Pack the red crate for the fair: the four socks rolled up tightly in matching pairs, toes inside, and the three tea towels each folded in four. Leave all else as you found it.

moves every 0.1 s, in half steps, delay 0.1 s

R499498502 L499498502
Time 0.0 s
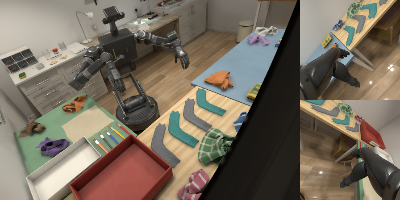C540 R412674502500600500545500411096t515488623i521606624m504606625r487607622l472604602e330658512 L524677551500600500455500589096t515512623i521394624m504394625r487393622l472396602e525673636

R499494502 L497492501
R498482503e493474503 L497480501e497486501
R496468502498500499500e489452507 L496468502498500499500e495472504
R496454502e487440511 L498456503e492460505
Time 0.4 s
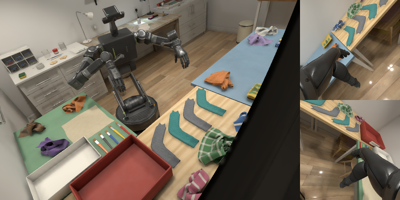C540 R412672502500600500545500411096t515488623i521606624m504606625r487607622l472604602e330656512 L524674550500600500455500589096t515512623i521394624m504394625r487393622l472396602e525672636

R496452502e491440511 L498450503e493456500
R497444501e494436510 L499444502e492452498
R498452499e493442512 L497450501e493454500
R499454502e494446510 L497454501e492454502
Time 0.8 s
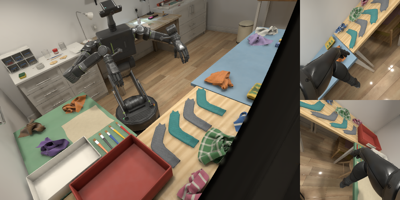C540 R412661503500600500545500411096t515488623i521606624m504606625r487607622l472604602e328643514 L524663551500600499455501589096t515512623i521394624m504394625r487393622l472396602e524662636

R499456502e494448510 L497456501e492456502
R499456502e494448510 L500456500e492456502
R497458501e494450510 L499458502e493456503
R498456499e495450509 L497456501e493456503
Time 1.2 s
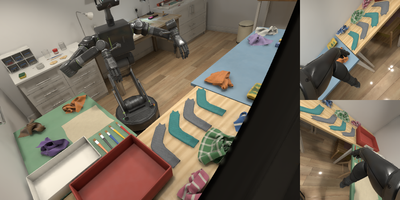C540 R412652503500600500545500411096t515488623i521606624m504606625r487607622l472604602e326631516 L524654551500600499455501589096t515512623i521394624m504394625r487393622l472396602e522652636

R497458501e495450509 L497456501e495456501
R499460502e496452507 L499458502e495458501
R499460502e496454507 L499460502e495460501
R499458502e499454506 L497458501e495460501
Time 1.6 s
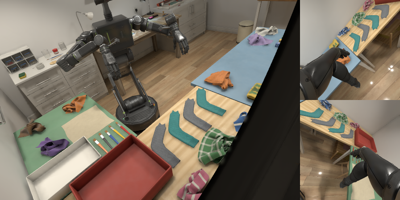C540 R412643502500600500545500411096t515488623i521606624m504606625r487607622l472604602e325621518 L524646551500600500455500589096t515512623i521394624m504394625r487393622l472396602e521643637

R497458501e497454505 L497458501e496460500
R497460501e497456505 L499460502e496462500
R497462501e497456505 L499462502e496462500
R499468502e497458505 L497468501500500500500e495464501
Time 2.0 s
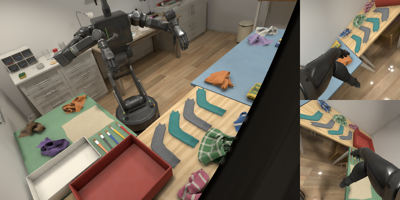C540 R412635502500600500545500411096t515488623i521606624m504606625r487607622l472604602e325611519 L524638551500600500455500589096t515512623i521394624m504394625r487393622l472396602e520635637

R497480501e497466505 L497478501e495474504
R497492501502500501500
L499498502
hold
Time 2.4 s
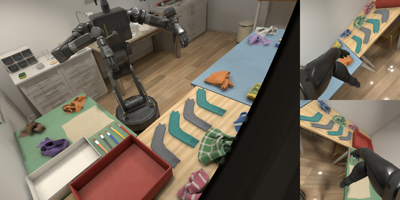C540 R412632502500600501545501411096t515488623i521606624m504606625r487607622l472604602e324604520 L524634551500600500455500589096t515512623i521394624m504394625r487393622l472396602e519629637

hold
hold
hold
B504499502
B511498504
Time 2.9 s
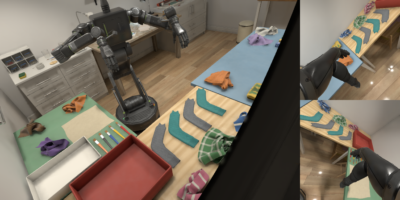C540 R412632502500600501545501411096t515488623i521606624m504606625r487607622l472604602e324604520 L524634551500600500455500589096t515512623i521394624m504394625r487393622l472396602e519630637

B519498506
B526497509
B533495512
B539494514
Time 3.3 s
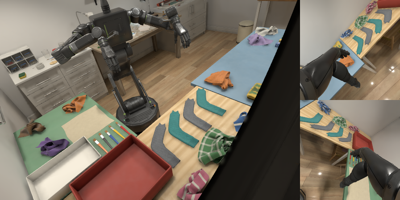C540 R417631496500600500547500412096t515488623i521606624m504606625r487607622l472604602e329604512 L528634547500600499453501588096t515512623i521394624m504394625r487393622l472396602e521629633

B544494516
B549494518
B553493519
B557493520
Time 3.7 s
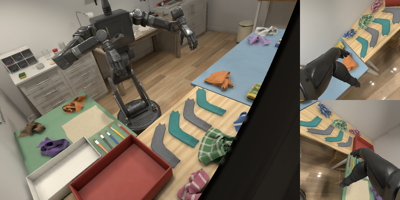C540 R429632479500600501551501414096t515488623i521606624m504606625r487607622l472604602e341604491 L538634535500600500449500586096t515512623i521394624m504394625r487393622l472396602e527629621

B560493521
B562492522
B563492523
B562492522
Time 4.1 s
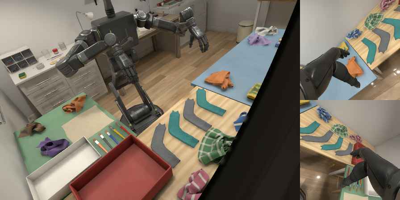C540 R448632457500600500556501417096t515488623i521606624m504606625r487607622l472604602e359604463 L553634520500600500444500583096t515512623i521394624m504394625r487393622l472396602e536629605

B562492522
B561492522
B557493521
B554493519
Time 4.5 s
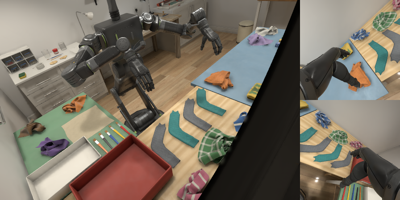C540 R469632436499600501562501421096t515488623i521606624m504606625r487607622l472604602e379604436 L569634505500600500438500579096t515512623i521394624m504394625r487393622l472396602e547629589

B549494517
B544494516
B539495514
B533496512
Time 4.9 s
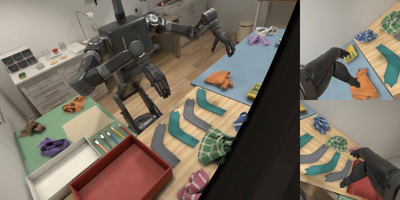C540 R487632419499600501566501425096t515488623i521606624m504606625r487607622l472604602e397604415 L583634494500600500434500575096t515512623i521394624m504394625r487393622l472396602e556629577

B526496509
B519497507
B512498504
hold
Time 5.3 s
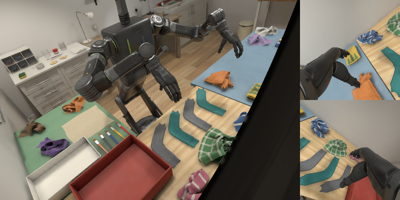C540 R497632411499600501568501427096t515488623i521606624m504606625r487607622l472604602e407604404 L591635488500600500432500573096t515512623i521394624m504394625r487393622l472396602e562629571

hold
hold
hold
hold
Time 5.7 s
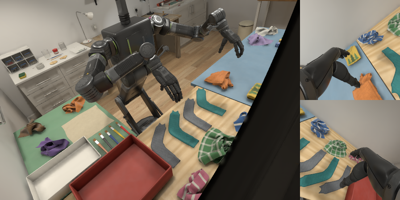C540 R497631410500600500568501427096t515488623i521606624m504606625r487607622l472604602e408604402 L591634488500600500431500573096t515512623i521394624m504394625r487393622l472396602e562629570

hold
hold
hold
hold
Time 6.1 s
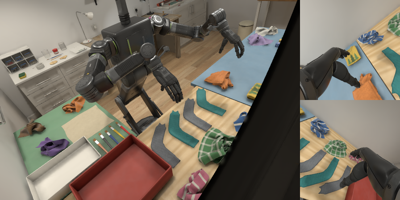C540 R498632410499600501568501427096t515488623i521606624m504606625r487607622l472604602e408604403 L592634488500600500432500573096t515512623i521394624m504394625r487393622l472396602e562629570

hold
hold
R534516521t500505501i500495501m500494500r500495500l500496502 L476518502500510500500t500495501i500505501m500506500r500506500l500504502
R570534540t500511501i500489501m500489500r500489500l500492504 L452540502500520500500t500489501i500511501m500511500r500511500l500508504
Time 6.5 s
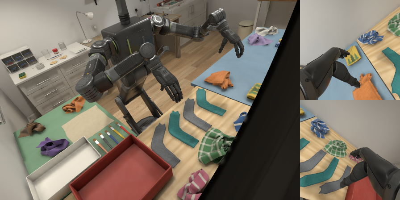C540 R497632410499600500568501427096t515488623i521606624m504606625r487607622l472604602e408604403 L592634488500600500432500573096t515512623i521394624m504394625r487393622l472396602e562629570

R584544551500498500500t500511501i500488501m500488500r500488500l500492504 L444550504500524500500t500489501i500512501m500512500r500512500l500508504
R582542549t500513500i500488500m500488500r500488500 L446548505500524500500t500487500i500512500m500512500r500512500
R577540546t500512500i500489500m500488500r500488500l501494503 L446544505500522500500t500488500i500511500m500512500r500512500l501506503
R572540543498498499500t500505500i500500499m500497500r500494500l501493503 L447544503500524500500t500495500i500500499m500503500r500506500l501507503
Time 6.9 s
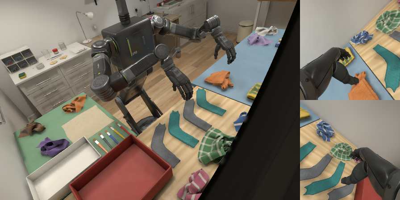C540 R514640419499600501569501427078t515500624i521592626m504593625r488594622l472596606e425608405 L581644488500600500444500583077t515500624i521408626m504407625r488406622l472404606e559634576

R570540540t500512500i500494500m500496500r500493500l501490502 L450544502500524500500t500488500i500506500m500504500r500507500l500510502
R568540538t500502500i500498500m500498500r500498500l500495501 L452544502499524502500t500498500i500502500m500502500r500502500l500505501
R564538536501498498500t500504500i500494500m500495500r500496500l500496500 L454542503499524502500t500496500i500506500m500505500r500504500l500504500
R561538534t500503500m500499500 L457540502500522500500t500496500i500503500m500502500
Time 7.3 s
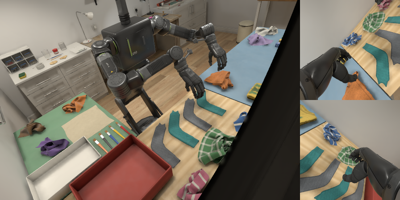C540 R530649428499600500569501428059t515512624i521585625m504587625r488585622l473586609e441612412 L571654489500600500459500591059t515488624i521415625m504413625r488415622l473414609e555638582

R558538532t501518498i500491500m500496500e553524539 L458540500500522500500t501481498i500510500m500505500
R553540532t500499500i500499500m500498500 L460540501500524500500t500498500i500502500m500501500
R551538528499498497500 L464540502500524500500t500505500i500499500m500501500
R547540526t499490501 L467538501500524500500
